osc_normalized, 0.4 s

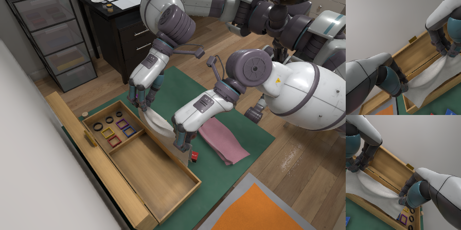R 906 -30 202, 20 -1 -98, 98 8 20, 0, tips 22 46 154, 30 66 155, 6 62 156. L 911 151 200, 20 0 -98, -98 10 -19, 0, tips 22 -42 153, 29 -60 154, 6 -58 154. Base. Camera 1132 333 675, -43 -45 -78, -74 68 2

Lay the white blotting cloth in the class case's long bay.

[0.460, 0.148, -0.103, 0.021, -0.185, 0.000, 1.00, 0.000, 0.000, 0.000, 0.000, 0.000, 0.000, 0.000, 0.000, 0.000, 0.453, 0.145, -0.102, -0.025, -0.176, 0.006, 1.00, 0.000, 0.000, 0.000, 0.000, 0.000, 0.000, 0.000, 0.000, 0.000, 0.000, 0.000, 0.000]
